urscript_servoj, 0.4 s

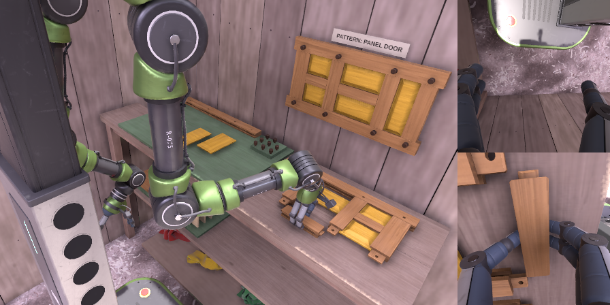R joints 27 -7 107 18 -66 151, 446 -375 868, -3 0 -100, -100 0 3, 26, tips 0 -21 144, 12 22 146, -12 22 146. L joints 0 -20 68 0 -98 0, 109 220 619, -17 0 -98, -98 0 17, 126, tips 0 75 145, 12 -74 147, -12 -74 147. Torso joints 706. Base. Camera -263 -681 1574, 63 56 -54, 69 -73 5
servoj([0.4700, -0.1151, 1.8616, 0.3084, -1.1508, 2.6359]) # right
rq_move(202) # right
set_thumb([0.000, -0.021, 0.144]) # right
set_index([0.012, 0.022, 0.146]) # right
set_middle([-0.012, 0.022, 0.146]) # right
servoj([-0.0055, -0.3481, 1.1891, 0.0026, -1.7136, 0.0046]) # left
rq_move(0) # left
set_thumb([0.000, 0.075, 0.145]) # left
set_index([0.012, -0.074, 0.147]) # left
set_middle([-0.012, -0.074, 0.147]) # left
set_torso([0.706])
set_base([0.000, 0.000, 0.0000])

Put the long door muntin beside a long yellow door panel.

servoj([0.4335, -0.0502, 1.7937, 0.2886, -1.1354, 2.6724]) # right
rq_move(231) # right
set_thumb([0.000, 0.008, 0.129]) # right
set_index([0.012, -0.004, 0.135]) # right
set_middle([-0.012, -0.004, 0.135]) # right
set_base([0.000, 0.000, -0.0001])
